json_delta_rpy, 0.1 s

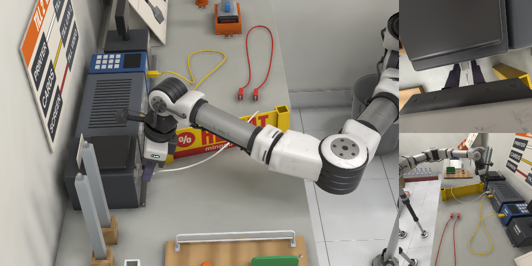R 812 214 58, 30 4 -95, 14 -99 0, 26. Base. Camera 522 1118 1049, 13 -72 -69, -99 -13 -5

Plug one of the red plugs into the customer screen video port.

{"arm": {"position": {"x": -2.9, "y": 0.0, "z": 9.0}, "grip": 0.28}}
